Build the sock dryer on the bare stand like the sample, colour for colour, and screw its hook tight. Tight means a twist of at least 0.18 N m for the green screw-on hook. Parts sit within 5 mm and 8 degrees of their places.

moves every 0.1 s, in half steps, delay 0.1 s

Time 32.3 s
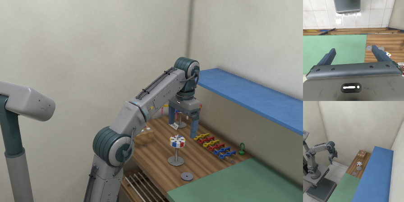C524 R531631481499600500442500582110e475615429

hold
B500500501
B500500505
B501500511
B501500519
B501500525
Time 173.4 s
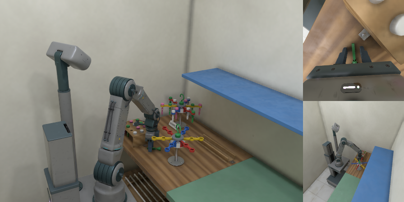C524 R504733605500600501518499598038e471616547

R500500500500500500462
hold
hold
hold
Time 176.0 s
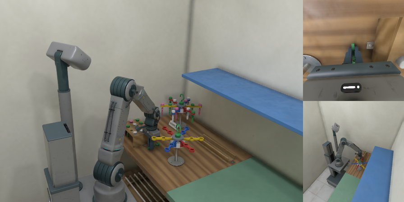C524 R504732605500600501443500582007e471616546

R500510500
R500510500
R500510500
R500500500
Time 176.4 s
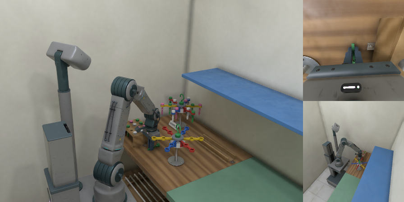C524 R504734605500600501443500582008e472616547

hold
hold
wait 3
R500500500500500500531
hold
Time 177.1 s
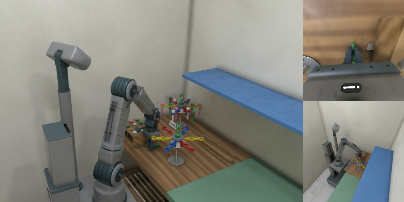C524 R504734605500600501443500582007e472616547

hold
hold
R502498501
R501488498
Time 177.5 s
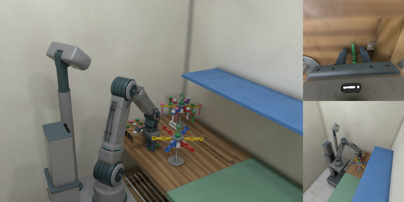C524 R504734605500600500443500582038e472616547

R501474498
R498454499
R496438501497500503500
R485422502490500514500
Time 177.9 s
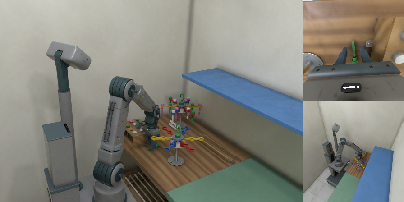C524 R504727605500600500443500582038e470615544

R477412506482500524500
R482408518478500533500
R496410528475500534500
R525428543478500531500
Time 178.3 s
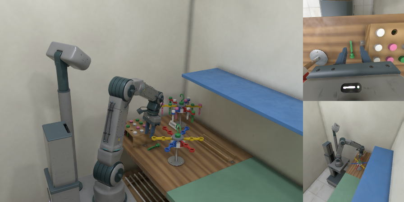C524 R501709607483598489444500583038e470615543

R551454553482500524500
R570492552485500523500
R573526543485500523500
R570558523484500524500
